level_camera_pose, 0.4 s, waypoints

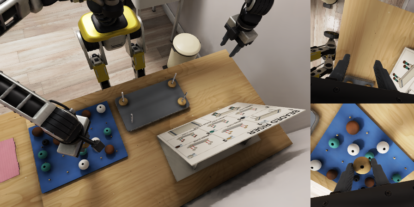R -175 640 125, 0 100 0, -20 0 -98, 37. L 362 565 508, 0 100 0, 46 0 -89, 53. Base. Camera 740, 10 91 40, 99 -11 0
R456660281500600500480500402037 L590641377500600500546500411053 B500500500

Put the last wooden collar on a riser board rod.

R481654299500600500523500403032 L591641377
